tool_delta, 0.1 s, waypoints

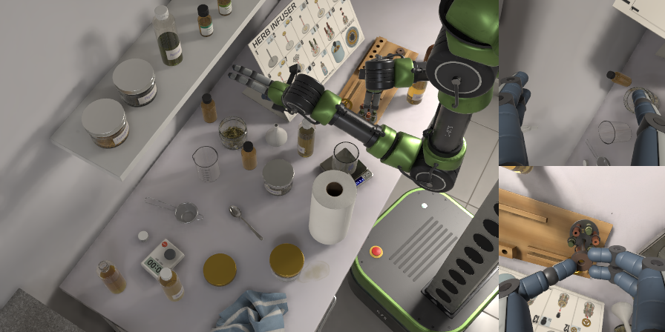R 290 1475 1054, 1 100 6, -16 6 -98, 13, tips 0 -15 128, 12 15 131, -12 15 131. L -54 1283 970, -73 36 59, 50 86 10, 126, tips 0 75 145, 12 -74 147, -12 -74 147. Base. Camera 1588, -4 87 49, 100 5 0

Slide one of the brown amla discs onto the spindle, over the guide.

R502500504501500502487t500508496i500493497m500493496 L500500500499501500500 B500499500
